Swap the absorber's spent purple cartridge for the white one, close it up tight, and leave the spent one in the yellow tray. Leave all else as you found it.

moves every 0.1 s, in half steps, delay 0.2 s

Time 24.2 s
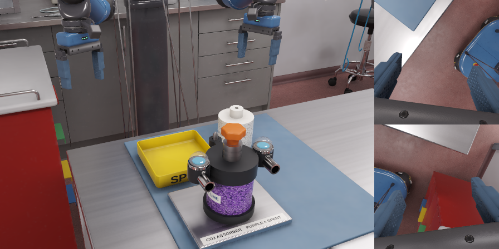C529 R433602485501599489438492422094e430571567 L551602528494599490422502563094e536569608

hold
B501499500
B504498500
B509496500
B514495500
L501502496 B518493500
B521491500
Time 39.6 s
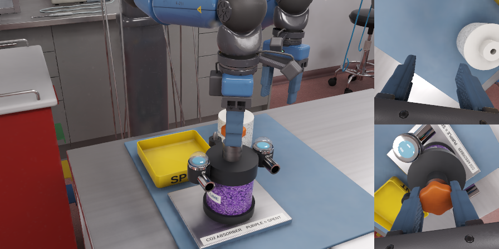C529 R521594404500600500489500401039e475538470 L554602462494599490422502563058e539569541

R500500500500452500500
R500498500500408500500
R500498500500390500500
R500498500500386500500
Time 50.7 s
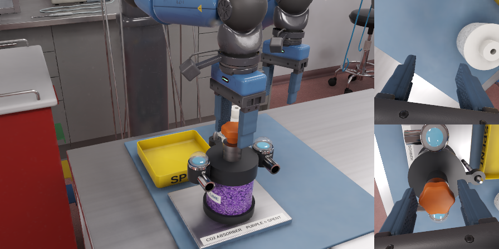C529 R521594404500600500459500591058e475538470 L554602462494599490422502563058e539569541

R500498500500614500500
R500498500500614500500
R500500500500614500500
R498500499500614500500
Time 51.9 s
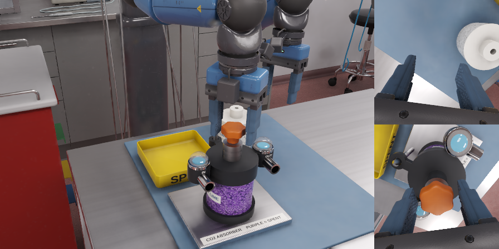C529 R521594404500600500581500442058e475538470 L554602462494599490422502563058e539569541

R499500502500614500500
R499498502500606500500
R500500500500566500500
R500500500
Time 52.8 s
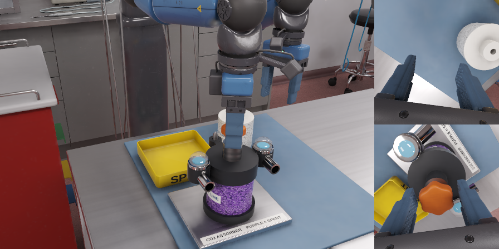C529 R521594404500600500489500401058e475538469 L554602462494599490422502563058e539569541

hold
hold
hold
R500500500498492499500
R500500500498452499500
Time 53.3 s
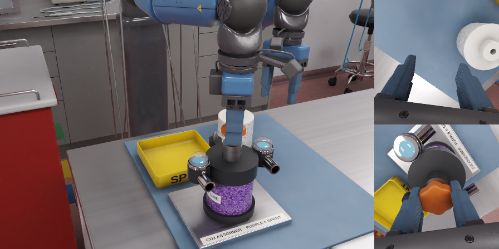C529 R521594404500600500489500401039e475538469 L554602462494599490422502563058e539569541

R500500500500408500500
R500500500500390500500
R500500500500386500500
R500500500500386500500
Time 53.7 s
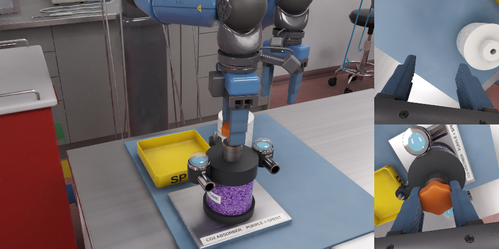C529 R521594404500600500526500403039e475538469 L554602462494599490422502563058e539569541

R500500500500386500500
R500500500500386500500
R500500500500386500500
R500500500500386500500
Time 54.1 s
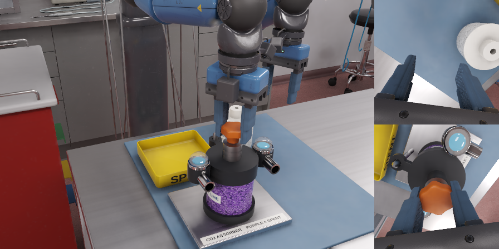C529 R521594404500600500590500457039e475538469 L554602462494599490422502563058e539569541

R500500500500386500500
R500500500500386500500
R500500500500386500500
R500500500500386500500
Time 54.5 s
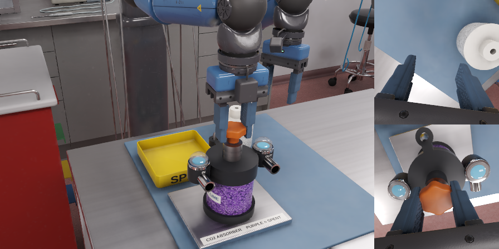C529 R521594404500600500591500542039e475538470 L554602462494599490422502563058e539569541

R500500500500386500500
R500500500500388500500
R500500500500388500500
R500500500500386500500
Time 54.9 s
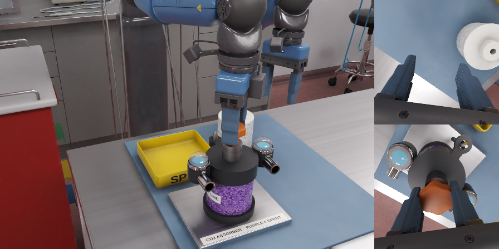C529 R521594404500600500526500597039e475538470 L554602462494599490422502563058e539569541

R500500500500386500500
R500500500500386500500
R500500500500386500500
R500500500500386500500
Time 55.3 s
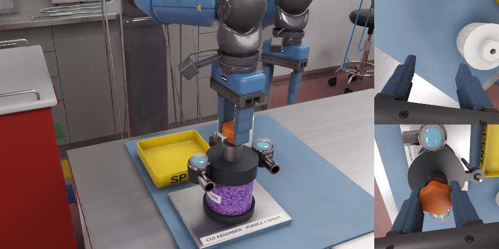C529 R521594404500600500443500582039e475538469 L554602462494599490422502563058e539569541

R500500500500386500500
R500500500500386500500
R500500500500394500500
R500500500500436500500
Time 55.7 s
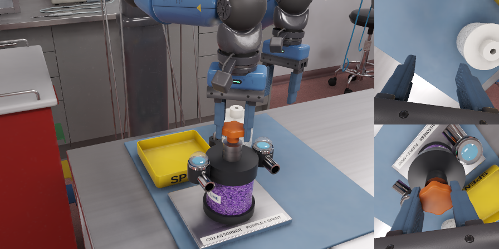C529 R521594404500600500400500509039e475538469 L554602462494599490422502563058e539569541

R500500500500478500500
hold
hold
R500500500500502500519
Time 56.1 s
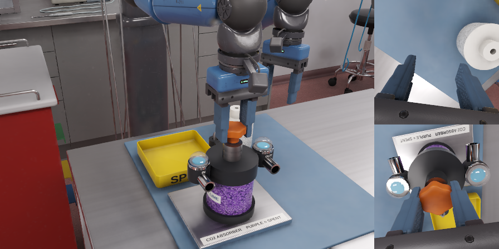C529 R521594404500600500409500459039e475538469 L554602462494599490422502563058e539569541

hold
hold
R500500500500510500500
R499500502500550500500
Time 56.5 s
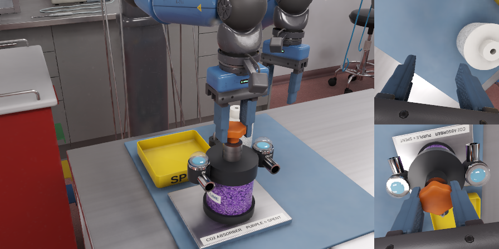C529 R521594404500600500408500460041e475538469 L554602462494599490422502563058e539569541

R499498502498590499500
R500498500498608499500
R500500500500612500500
R500500500500612500500
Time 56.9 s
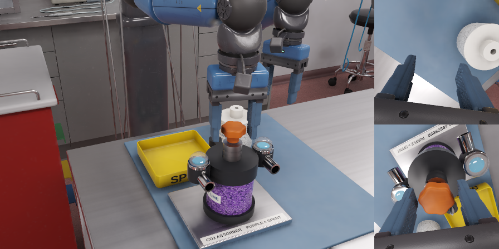C529 R521594404500600500400500495058e475538470 L554602462494599490422502563058e539569541

R500498500500612500500
R499498502500614500500
R499500502500614500500
R500500500500614500500
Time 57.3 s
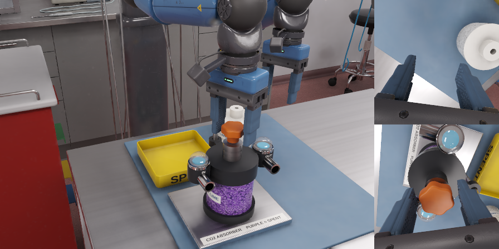C529 R521594404500600500431500573058e475538470 L554602462494599490422502563058e539569541

R500498500500614500500
R500498500500612500500
R500500500500612500500
R500500500500614500500
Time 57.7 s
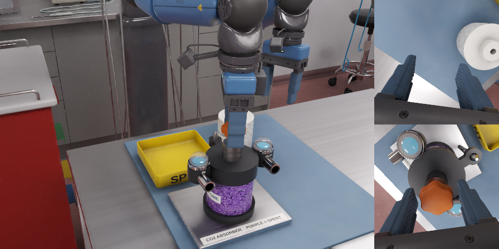C529 R521594404500600500512500599058e475538470 L554602462494599490422502563058e539569541

R499500502500614500500
R499500502498614499500
R500500500498614499500
R500498500501614498500
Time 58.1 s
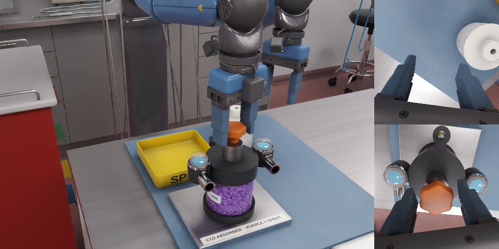C529 R521594404499600500584500555058e475538469 L554602462494599490422502563058e539569541

R498498499501614498500
R498500499500614500500
R500500500500614500500
R501498502500612500500
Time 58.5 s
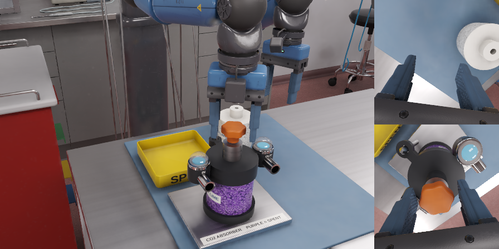C529 R521594404500600500596500471058e475538470 L554602462494599490422502563058e539569541

R499498502500612500500
R500500500500614500500
R500500500500606500500
R500500500500564500500
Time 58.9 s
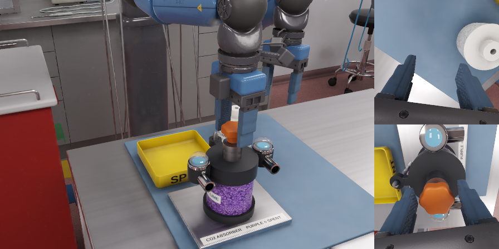C529 R521594404500600500539500408058e475538470 L554602462494599490422502563058e539569541

R500500500500522500500
hold
R499498502
hold
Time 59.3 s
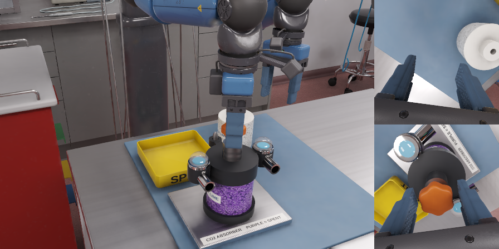C529 R521594404500600500489500401058e475538469 L554602462494599490422502563058e539569541

hold
R500500500498500499470
hold
R500500500500500500500
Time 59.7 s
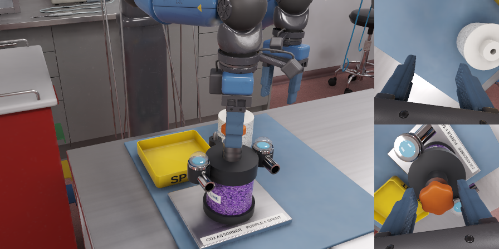C529 R521594404500600500490500401058e475538469 L554602462494599490422502563058e539569541

hold
hold
hold
R499498502500492500500
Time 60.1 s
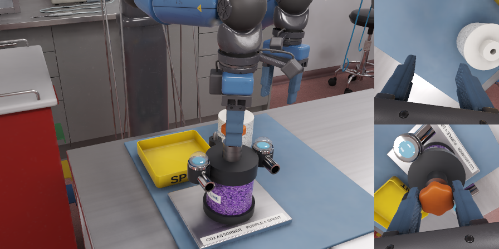C529 R521594404500600500489500401040e475538470 L554602462494599490422502563058e539569541

R499498502500452500500
R499498502500408500500
R499498502500390500500
R500498500500386500500
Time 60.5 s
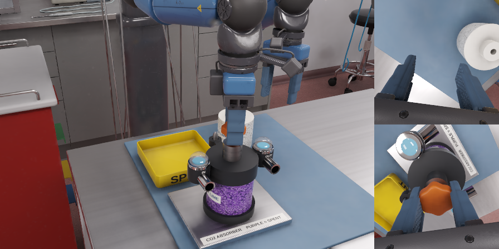C529 R521594404500600500505500400039e475538470 L554602462494599490422502563058e539569541

R500498500500386500500
R498498499500386500500
R500498500500386500500
R500498500500388500500
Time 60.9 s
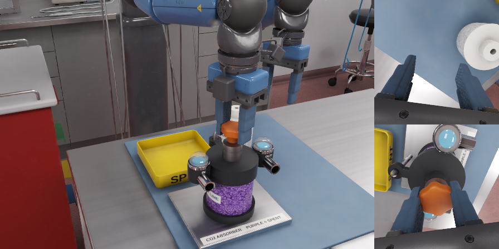C529 R521594404500600500579500439039e475538470 L554602462494599490422502563058e539569541

R500498500500386500500
R500498500500386500500
R500498500500386500500
R500498500500386500500
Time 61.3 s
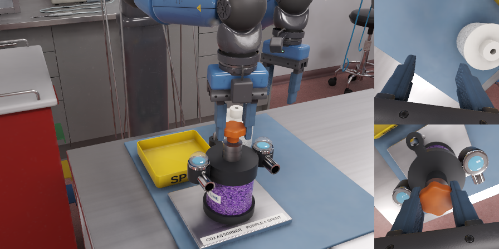C529 R521594404500600500598500521039e475538470 L554602462494599490422502563058e539569541

R500498500500388500500
R500498500500386500500
R500498500500386500500
R500498500500386500500
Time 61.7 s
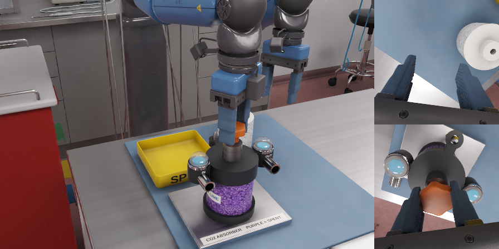C529 R521594404500600500547500588039e475538469 L554602462494599490422502563058e539569541

R500498500500386500500
R500496500500388500500
R500496500500386500500
R500496500500386500500
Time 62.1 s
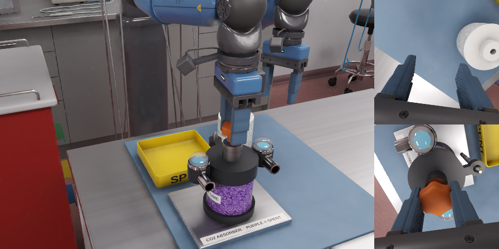C529 R521594404500600500462500592039e475538469 L554602462494599490422502563058e539569541

R500494500500386500500
R499496502500386500500
R499498502500386500500
R499498502500396500500
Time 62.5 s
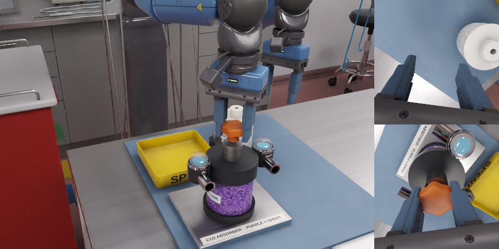C529 R521593404500600500405500530039e475538469 L554602462494599490422502563058e539569541

R500498500500436500500
R500500500500478500500
hold
R499498502
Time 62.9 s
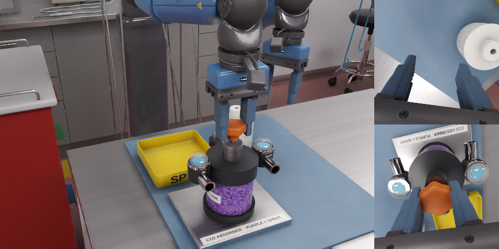C529 R521593404500600500408500461039e475538469 L554602462494599490422502563058e539569541

hold
hold
R500484500
R498468499
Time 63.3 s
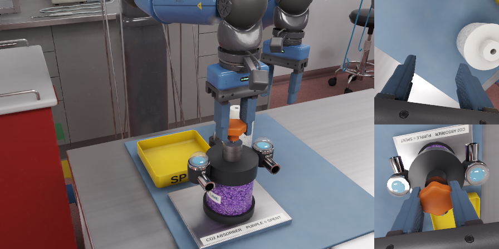C529 R521593404500600500409500459039e475538470 L554602462494599490422502563058e539569541

R493460502
R484460504500504500500
R459480505498512499500
R434506506498518499500
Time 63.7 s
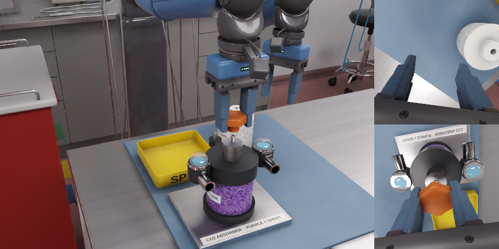C529 R520587404500600500409500460039e475538469 L554602462494599490422502563058e539569541

R417526508499524498500
R410536508499526498500
R414548509498524499500
R423556508500522500500
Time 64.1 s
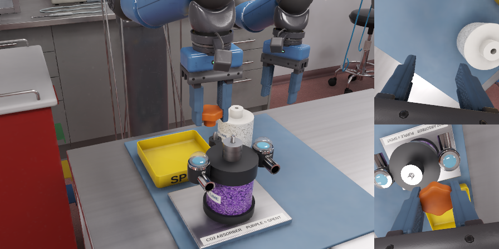C529 R508587405501600498404500472039e467547473 L554602462494599490422502563058e539569541

R429566507502520501500
R436572507500518500500
R440576506499516502500
R442578507501516502500
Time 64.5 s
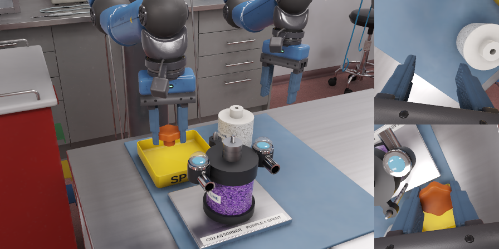C529 R490600407501600498401501489039e456557479 L554602462494599490422502563058e539569541

R442580507502516501500
R446580506502514501500
R455582506502512501500
R465580505500510500500
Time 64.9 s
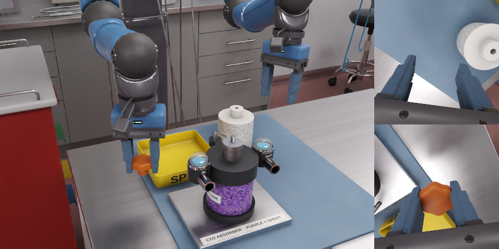C529 R477617408500600499400500502039e449562484 L554602462494599490422502563058e539569541

R481562503
R494542500499502502500
R500526500
R500516500
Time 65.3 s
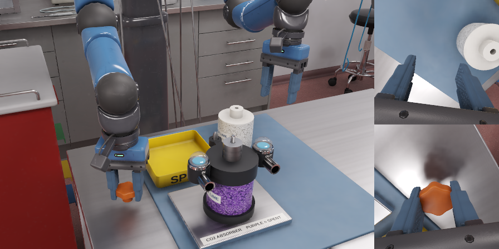C529 R469634409500600500400500509039e446563485 L554602462494599490422502563058e539569541

R500506500
hold
hold
hold
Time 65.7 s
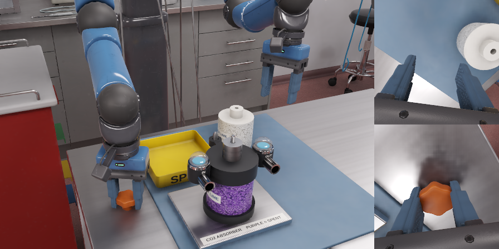C529 R469638409500600500400500509039e446562484 L554602462494599490422502563058e539569541

R500502500500500500520
hold
hold
hold
hold
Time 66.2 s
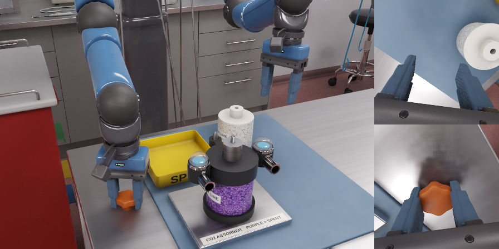C529 R469638409500600500400500509043e446562484 L554602462494599490422502563058e539569541

R500498500
hold
hold
R500486500
R500468500
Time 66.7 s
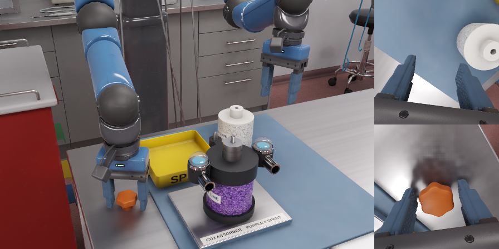C529 R469639409500600500400500509059e446562484 L554602462494599490422502563058e539569541

R504446501498500499500
R512424501496498499500
R524410503494496498500
R537408502490494497500
